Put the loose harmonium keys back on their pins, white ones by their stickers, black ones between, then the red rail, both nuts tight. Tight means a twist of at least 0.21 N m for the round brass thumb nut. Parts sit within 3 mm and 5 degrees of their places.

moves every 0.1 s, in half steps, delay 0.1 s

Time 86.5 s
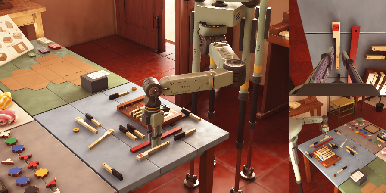C527 R503734620500600500439500579024e589671648

R498530502
R500528502
R500516500
R502508500500500500476
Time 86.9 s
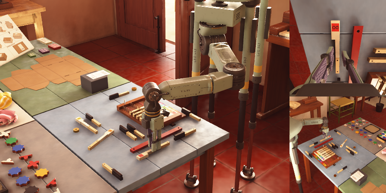C527 R503740620500600500439500579024e589675648

R500504500
R500504500
hold
hold
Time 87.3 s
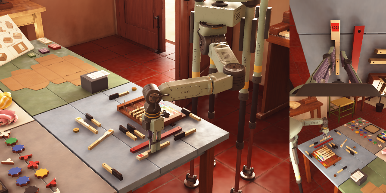C527 R503741620500600500439500579012e589675648

hold
hold
R500492500
R500480500
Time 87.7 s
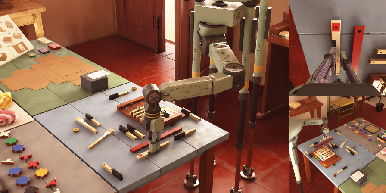C527 R503741620500600500439500579012e589675648

R500454504500496500500
R499434512500488500500
R494430533500468500500
R491444558500444500500
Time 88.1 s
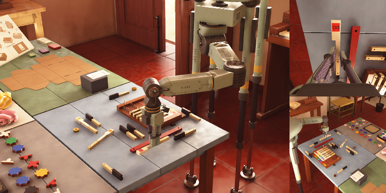C527 R503735621500600500437500578012e589671648

R488468582500420500500
R486486598502404500500
R485498605502398500500e492504499
R485500605502394500500e492502499
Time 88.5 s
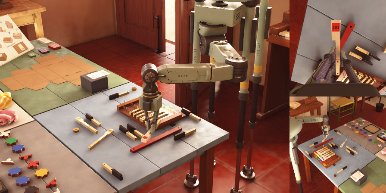C527 R501725637500600499406500534011e590667648

R483500609502392500500e484498498
R485500605502394500500e477496497
R485500607502392500500
R485502609500390500500
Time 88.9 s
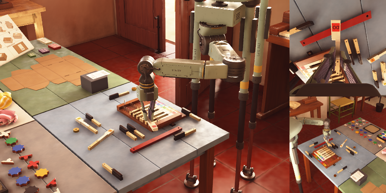C527 R497724658500600500408500462011e587666647

R485502609500392500500
R485500607500394502500
R485500607502392502500
R485500605502394500500
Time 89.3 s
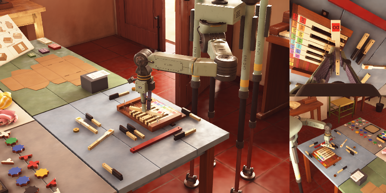C527 R494725681500600499461499408011e578665647

R485500605502394500500
R486500598500400500500
R488506584500414500500
R491512561502436500500
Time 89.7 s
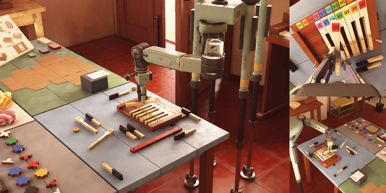C527 R491725702500600499533499406011e564662649

R495520539502460502500
R498524518502480502500
R499520504
R500512500500498500500
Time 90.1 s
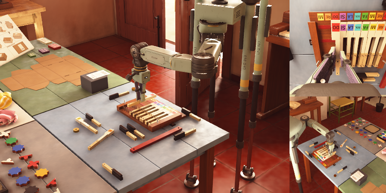C527 R490729711500600500561500421011e557663650

R500506500
R500502500
hold
hold
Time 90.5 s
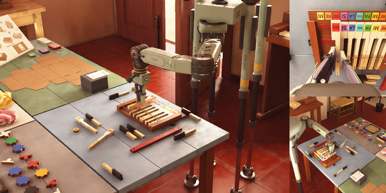C527 R490730711500600500562500421011e556664650

hold
R500502500
R500504500
R500506500
R498508500
R500510500
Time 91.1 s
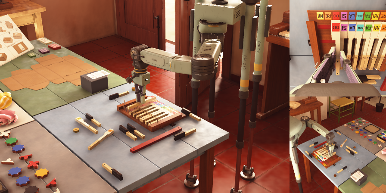C527 R490731711500600500562500421011e556664650

R500512500
R500510500
R500510500
R500510500
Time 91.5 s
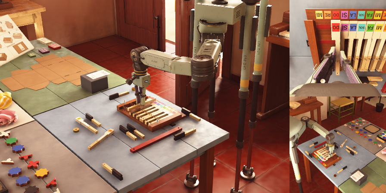C527 R490733711500600500562500421011e556665650

R500512500
R500510500
R500506500
R500504500500500500510
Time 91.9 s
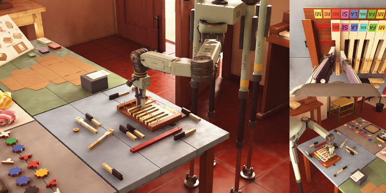C527 R490736711500600500562500421011e556667650

R500502500500500500505
hold
hold
hold
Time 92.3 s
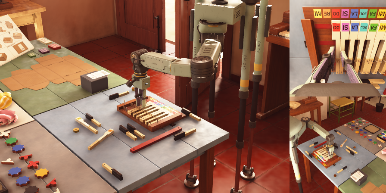C527 R490736711500600500562500421017e556667650

hold
R500490500
R500480500500500500507
R495476493
R488480483500498500500
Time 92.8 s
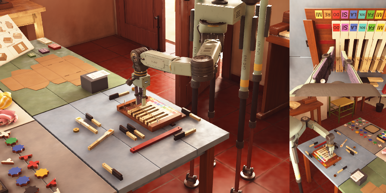C527 R490734711500600500562500421018e556666650

R473488459500494500500
R458494437500490500500
R441500413500486500500
R434500401500486500500
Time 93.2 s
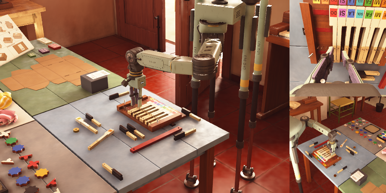C527 R483731702500600500566500425024e557664650

R429500396500486500500
R428500392500486500500
R429502394498484500500e473512507
R429500394498484502500
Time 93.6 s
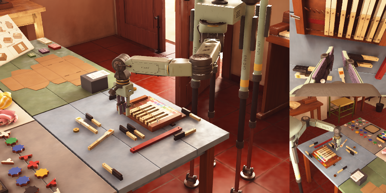C527 R469731680501600501573500432024e555664651

R427500396498484502500
R429502396498486502500
R431502400498486500500
R436502403498486500500
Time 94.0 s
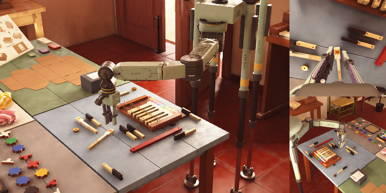C527 R454731658501600501580500440024e546666654

R449506426496490502500
R463510448496492502500
R481512474
R491510489
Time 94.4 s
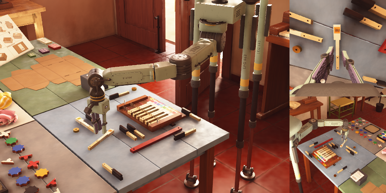C527 R445732644501600501584500446024e534667659

hold
hold
hold
hold
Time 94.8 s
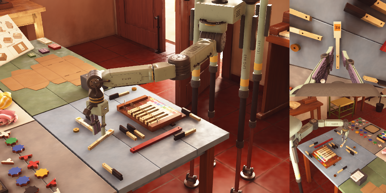C527 R444733643500600500584500446024e533668660

hold
R500502500
R500508500
R500518502
R500526502
R500532502
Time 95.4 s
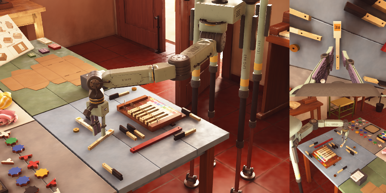C527 R444735643500600500584500446024e533668660

R500530500
R500522500
R500510500500498500476
hold
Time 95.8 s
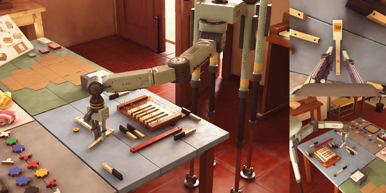C527 R444741644500600500584500446024e533671660

R500502500
hold
hold
hold
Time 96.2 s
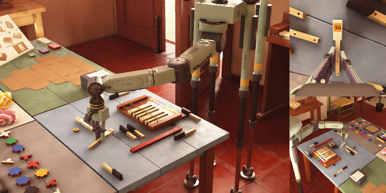C527 R444741644500600500585500447012e532671660

hold
R502494500
R502482500
R505456505500502500500
